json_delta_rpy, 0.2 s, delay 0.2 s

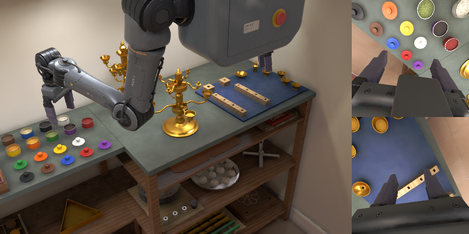R 309 -473 145, -18 -10 -98, -92 38 13, 55. L 460 400 170, 0 -1 -100, 57 -82 1, 94. Base. Camera -722 682 898, 70 -45 -56, -56 -82 -3

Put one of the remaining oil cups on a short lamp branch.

{"right": {"position": {"x": -0.5, "y": -45.8, "z": -22.2}, "rotation": {"roll": -2.9, "pitch": -1.2, "yaw": -10.9}}}
